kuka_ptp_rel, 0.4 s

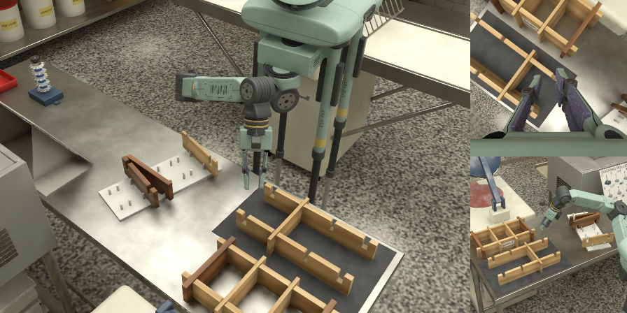R joints 38 106 -60 103 -83 96 41, 719 170 1054, 36 21 -91, 48 -87 0, 25. Torso joints 584. Base. Camera 1515 583 1921, -65 -39 -66, -52 85 1

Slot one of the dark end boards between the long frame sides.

PTP_REL {A1 10.39, A2 -5.26, A3 4.81, A4 -4.81, A5 5.62, A6 2.80, A7 -28.85}
